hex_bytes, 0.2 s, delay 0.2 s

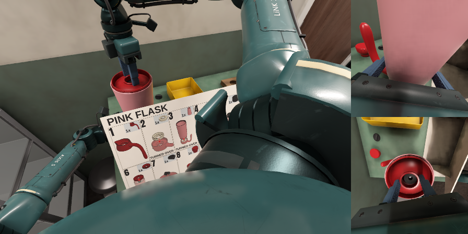R -138 260 399, 0 100 1, 61 0 -79, 51. L -139 460 399, 75 22 63, 64 1 -77, 107. Base. Head -51 48. Camera 543, 0 75 67, 100 0 0

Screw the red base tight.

7FF7FF8007F28137FF7068008008008008008001F4800800800800800
